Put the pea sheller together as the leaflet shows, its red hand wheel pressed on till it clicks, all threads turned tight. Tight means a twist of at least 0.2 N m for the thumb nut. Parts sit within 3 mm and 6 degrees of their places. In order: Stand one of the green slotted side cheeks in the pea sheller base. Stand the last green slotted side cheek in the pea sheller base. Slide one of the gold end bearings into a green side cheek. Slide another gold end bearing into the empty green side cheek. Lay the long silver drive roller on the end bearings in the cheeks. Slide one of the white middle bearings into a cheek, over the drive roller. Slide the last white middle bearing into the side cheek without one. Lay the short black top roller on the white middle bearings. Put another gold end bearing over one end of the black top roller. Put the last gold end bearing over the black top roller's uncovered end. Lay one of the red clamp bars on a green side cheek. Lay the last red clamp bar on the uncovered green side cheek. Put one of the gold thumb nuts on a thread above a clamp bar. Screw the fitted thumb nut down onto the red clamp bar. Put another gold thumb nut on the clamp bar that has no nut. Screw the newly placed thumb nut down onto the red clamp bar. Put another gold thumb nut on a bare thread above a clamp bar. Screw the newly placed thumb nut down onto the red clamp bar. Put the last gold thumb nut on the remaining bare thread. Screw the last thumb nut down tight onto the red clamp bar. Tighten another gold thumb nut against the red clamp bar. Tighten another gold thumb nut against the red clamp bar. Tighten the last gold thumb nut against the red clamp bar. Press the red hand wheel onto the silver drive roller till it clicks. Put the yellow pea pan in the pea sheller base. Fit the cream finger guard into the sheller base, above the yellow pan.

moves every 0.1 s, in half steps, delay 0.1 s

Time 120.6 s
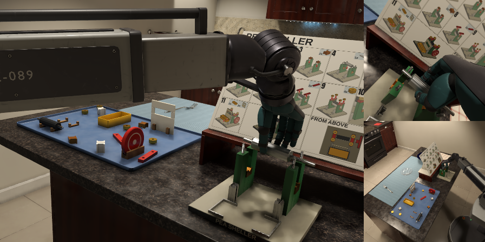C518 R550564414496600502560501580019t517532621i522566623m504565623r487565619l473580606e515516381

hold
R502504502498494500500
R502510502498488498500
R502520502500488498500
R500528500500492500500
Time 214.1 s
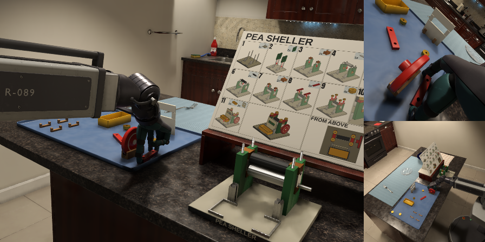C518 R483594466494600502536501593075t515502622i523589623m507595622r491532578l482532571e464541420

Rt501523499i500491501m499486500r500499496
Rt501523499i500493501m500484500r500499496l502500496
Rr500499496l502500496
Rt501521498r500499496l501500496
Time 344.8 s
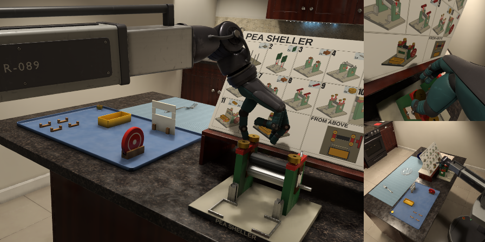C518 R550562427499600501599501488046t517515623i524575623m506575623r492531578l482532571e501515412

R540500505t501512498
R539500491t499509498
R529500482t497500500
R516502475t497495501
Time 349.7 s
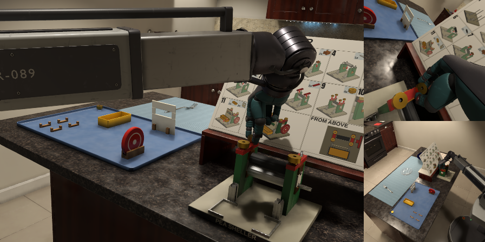C518 R546562426499600501503499600018t515529622i524562623m506562622r492531577l482532569e525515390

R500500502500532500500t504529487i497486496m499486494r500499496l502499496
R500500502500552500500r500499496l501499496
R500500502500568500500i497486496r500499496l501499496
R500500502500576500500r500499496l501499496
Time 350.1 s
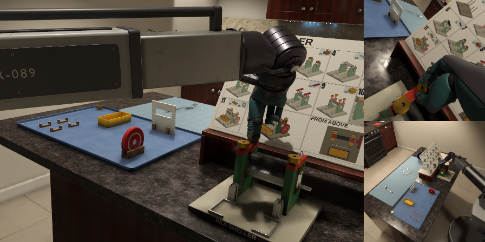C518 R546562426499600501525499597017t514530622i523562623m506561622r492530573l484531563e519515390

R500500502500578500500r500499496
R500500502498576500500r500499496l500500498
R500500502498576500500r500499496
R500500502500578500500
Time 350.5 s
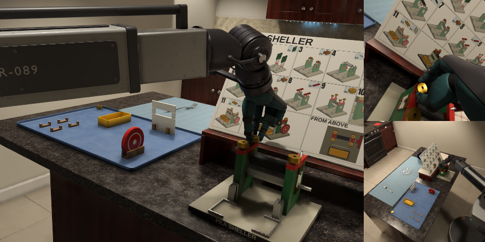C518 R546562426499600501572500570017t514530622i523562623m506561622r492528568l484530559e506515394

R500500502500578500500t505528487r500500497l500501499
R500500502498578500500
R500500504498576502500
R500500504498578502500r499501498
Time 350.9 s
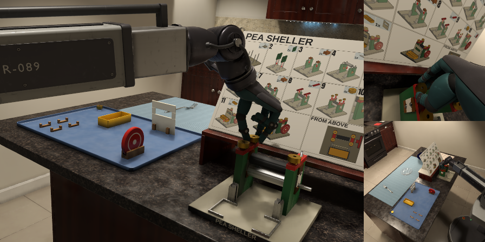C518 R546562426499600501598501522017t515531621i523563623m506561623r492528566l483530557e498515403

R500500504498578500500
R500500504498578500500
R500500504498578502500
R502500502498578502500
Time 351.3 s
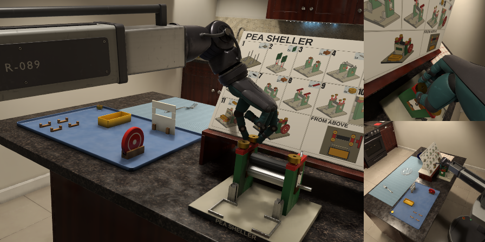C518 R546562426500600502594501467017t514531621i523563623m506562623r492529565l483531557e498515417

R502500502498572502500
R500500502498548502500t508528488m499484493r500500498
hold
R500500502
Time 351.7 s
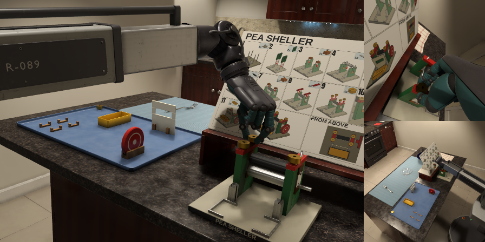C518 R546562426500600501569501428016t512531621i523562623m506563623r492529565l483531557e504514428

hold
Rt507521492i498489497m500488495
Rt503507498i499496499m500496498r500500499
Rt500499500i500501500m500501500r500500501l500500501
Rr499500500l499500500
Rt500499500r500500499l501500500
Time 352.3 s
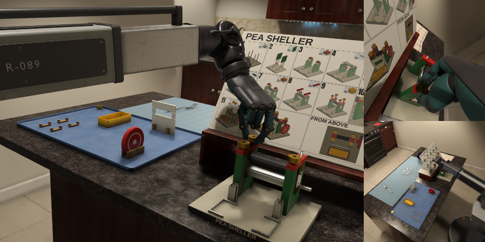C518 R546562426499600501568501427019t512530622i524563623m506564623r492528565l483531557e504514429

Ri500501500m500500499r500500499l501500500
Rt500497500i500502500m500502500l501500500
Rt501494500i500507500m500506500r500500503l500500504
Rt502494500i500508500m500509500r500501506l500500508
Rt503496500i500506500m501505500l500500506
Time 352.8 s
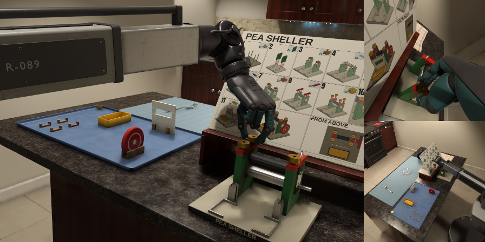C518 R545562426499600501568501427026t512526622i524567623m505568623r492528566l483531557e504514429

Ri500501500l500501508
Rr499501503
R502500500500494500500r499501503l500501505
R502500500500462500500r499501503l500501505
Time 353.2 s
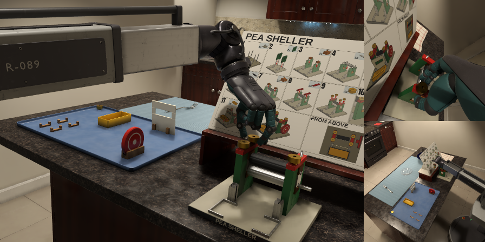C518 R545562426499600501568501427035t515523622i524572623m506573623r492530573l482531566e504514429

R502500500500426500500r500501503l500501502
R500500498502408498500l500501502
R500500498502404498500r500500501l500501502
R502498498502404498500
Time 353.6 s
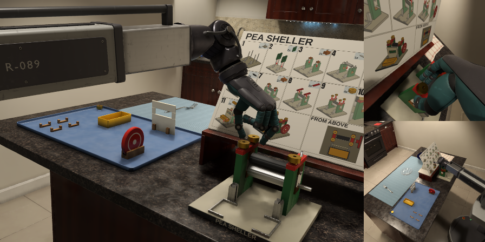C518 R546562426498600500592502461035t515523622i524572623m506573623r491531577l482532569e499515419

R502498500502404498500
R502498500504404498500
R502498498504410498500
R504498498504442498500
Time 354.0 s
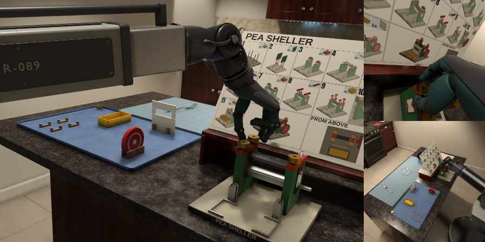C518 R545562426499600500596501529035t515523622i524572623m506573623r491531578l481532570e499515403

hold
hold
hold
Rt500501500i500498500m500497500
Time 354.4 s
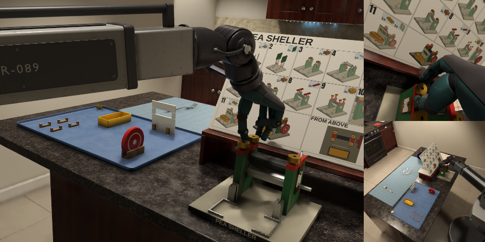C518 R546562426500600501585500553035t515523622i524572623m506573623r491531578l481532570e502515397

Rt500505500i500494500m500494500
Rt500508501i500491500m500491500
Rt500510501i500494500m500494500
Rt500504500i500494499m500494499
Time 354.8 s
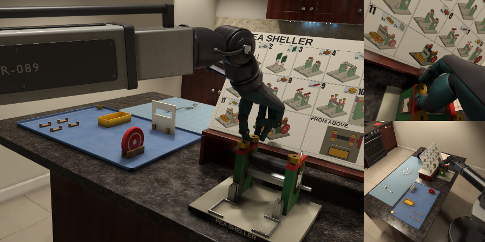C518 R546562426500600501585500552022t515528622i524565623m506565623r491531578l481532570e502515397

Rt501505498l501500500
Rt502516493i499492498m499491496r500499497l501500497
Rt503526488i498488497m499486494r500499496l502499496
R500500500500502500500t503529487i497487496m499485493r500499496
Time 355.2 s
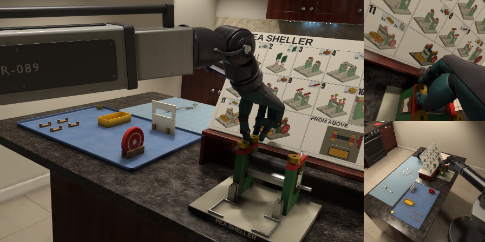C518 R546562426499600501585500552017t515530622i524561622m506563623r491531577l482532569e502515397

R502500500500514500500i497486496m499485493r500499496l502500496
R502500500498532502500m499484493r500499496l502500496
R502500500498550502500r500499496l501499496
R502500500498562502500r500499496l501499496
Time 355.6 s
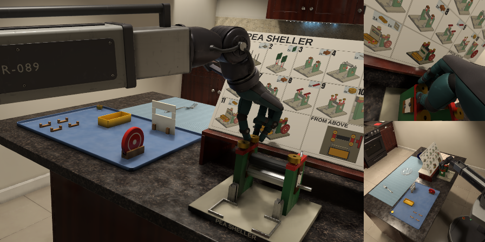C518 R545562426499600501592501539016t513531621i523560622m506564623r492529572l484531563e500515399

R502500500498566500500t507528487r500499496l500499496
R502500498498570500500t509527488i498488496r500499496
R502500498500570500500t511526489r500499496l500500498
R502500498500570502500
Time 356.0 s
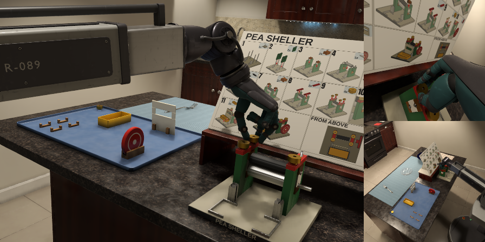C518 R546562426499600501600501492015t509532621i524559622m505564623r492528568l483530559e497515409

R502500498498570502500t513526489r500500497l500501499
R500500498498570502500t513527488m500483492
R500500498498570502500
R500500496498566502500t515527488m499481492r500501498
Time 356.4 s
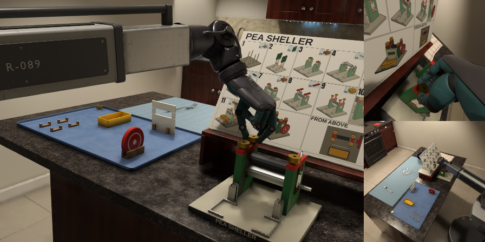C518 R546562427500600501584501446014t508532621i525558622m506565623r492528566l483531557e500514421

R500500496498542502500
R498500496500518502500t518527488m499480491r500501498l501500500
Rt520527487r500500498
hold
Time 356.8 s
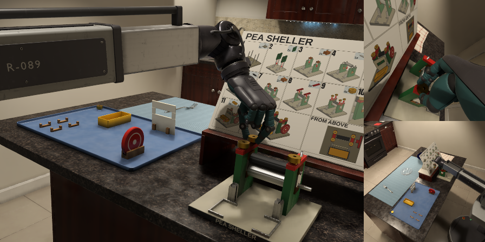C518 R546562427500600501569501427014t507533621i525558622m507565624r492529565l483531557e504514429

R498500496500502502500t515521491i497491497m497484493
Rt504508498i499494499m498496499r500501500
Rt497500499i500497499m499502500r500500501
Ri500498499
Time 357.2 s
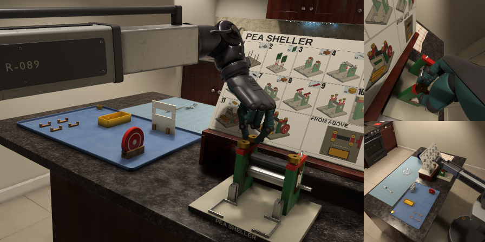C518 R546562426500600501568501427017t509531621i526561623m507564623r492529565l483531556e504514428

Rt499500499m500502500
Rt500499500i500500499m500502500r500500499
Rt500497500i500501499m500503500
Rt503493501i500507500m500506500r500500503l500500502
